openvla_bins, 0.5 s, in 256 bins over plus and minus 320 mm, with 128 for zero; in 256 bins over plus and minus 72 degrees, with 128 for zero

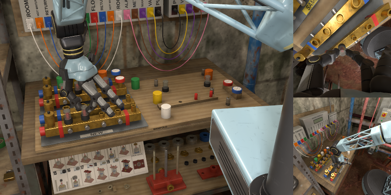R -208 29 1033, 7 89 46, 90 14 -41, 15, tips 0 -19 175, 30 124 157, 0 19 177, -30 126 156. Camera 630, -2 -88 -48

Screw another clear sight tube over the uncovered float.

128 128 128 129 162 147 0 128 128 128 128 128 128 128 128 128 128 128 128
